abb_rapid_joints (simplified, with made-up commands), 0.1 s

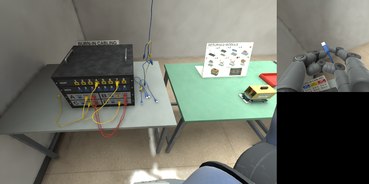R joints 132 43 -104 99 -61 -38 -95, 990 -293 1631, 97 -15 -18, -23 -84 -50, 0, tips 0 1 168, 15 26 178, -15 -24 120. Torso joints 754. Base. Head -14 46. Camera 135 -26 1571, 67 -16 -73, -24 -97 0
MoveAbsJ [132.4,43.1,-104.0,99.3,-61.0,-37.7,-94.5], v10, fine, tool0;
g_MoveTo 0.0;
Set_thumb [0.0,0.5,168.1];
Set_index [15.2,26.0,178.2];
Set_middle [-15.2,-24.1,119.8];
Set_torso [754.4];
Set_base [0.0,0.0,0.0];
Set_head [-13.7,46.2];

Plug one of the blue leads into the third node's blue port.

Set_thumb [0.0,15.7,157.0];
Set_index [15.2,1.0,168.9];
Set_middle [-15.2,-25.2,118.7];
Set_head [-13.6,46.2];
